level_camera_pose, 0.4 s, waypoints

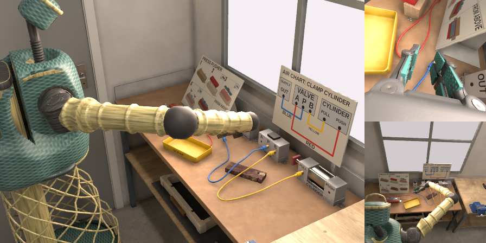R 146 1026 1696, -42 60 68, 85 0 53, 34. Camera 1109, -2 49 87, 100 5 0
R536757674458560568585500553034

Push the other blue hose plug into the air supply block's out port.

R536757675457560568585500553034
